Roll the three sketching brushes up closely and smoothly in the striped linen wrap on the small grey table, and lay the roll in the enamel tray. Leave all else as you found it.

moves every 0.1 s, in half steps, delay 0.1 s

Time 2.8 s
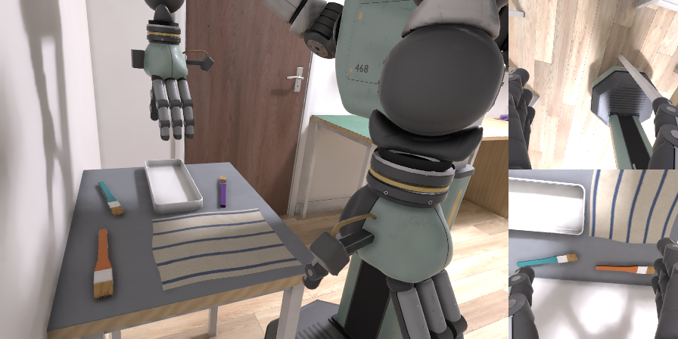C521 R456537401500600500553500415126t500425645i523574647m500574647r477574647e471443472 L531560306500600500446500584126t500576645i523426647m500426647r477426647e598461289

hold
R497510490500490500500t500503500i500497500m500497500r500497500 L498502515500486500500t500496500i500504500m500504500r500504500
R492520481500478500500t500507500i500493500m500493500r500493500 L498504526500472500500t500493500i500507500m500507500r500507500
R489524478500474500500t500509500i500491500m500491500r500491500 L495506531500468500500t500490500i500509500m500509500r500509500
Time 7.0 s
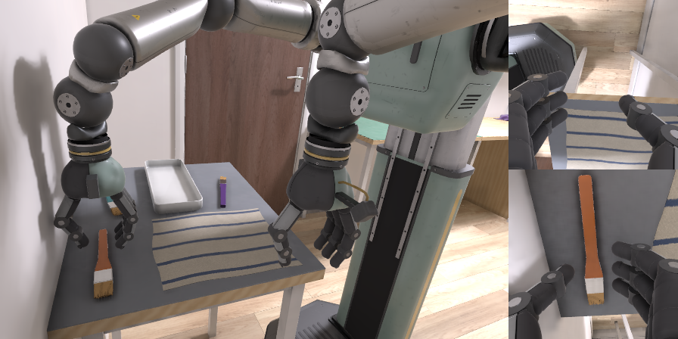C521 R438581364501600500591499541040t500470644i523528646m500528646r477528646e475480423 L525569347500600500407500463056t500538645i523464647m500464647r477464647e571468297

hold
R501502504t500503500i500497500m500497500r500497500
R501506504i500499500m500499500r500499500
R501508504t500513497i500494499m500494499r500494499
R501508504t500501500i500498500m500498500r500498500
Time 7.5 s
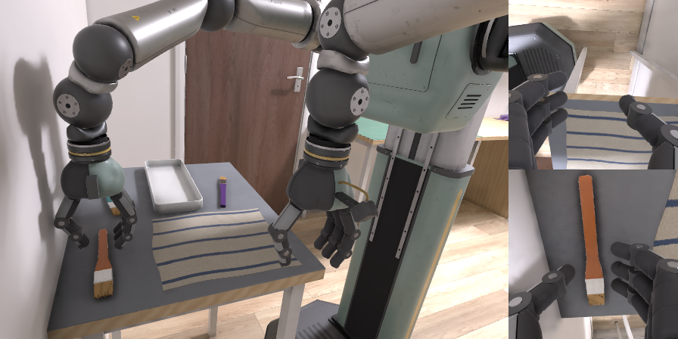C521 R438581364502600500591499541037t500472644i523527646m500527646r477527646e475481423 L525569347500600500407500463056t500538645i523464647m500464647r477464647e571468297

R501508504t500506499i500496500m500496500r500496500
R501508502t500496502i500500501m500500501r500500501
R501508502t500497501
R503510503
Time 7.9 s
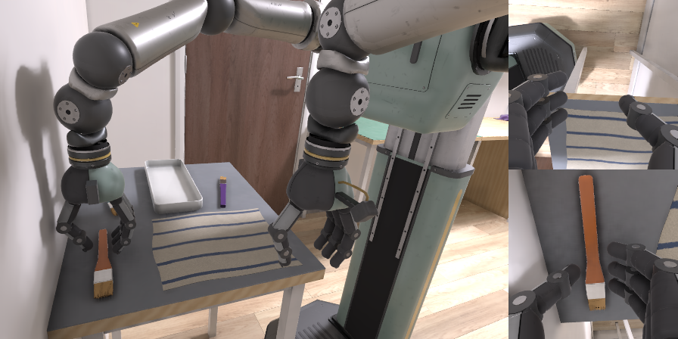C521 R438584364501600500591499541028t500477644i523523646m500523646r477523646e476482422 L525569347500600500407500463056t500538645i523464647m500464647r477464647e571468297

R503510503
R503508503e506524492
R501508502
R501510504
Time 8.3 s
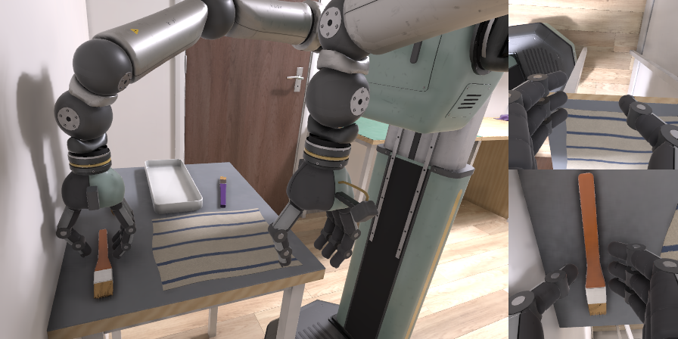C521 R438586364501600500591499541032t500474645i523524647m500524647r477524647e476485422 L525569347500600500407500463056t500538645i523464647m500464647r477464647e571468297

R503510503
R501508504
R503508503
R503508503
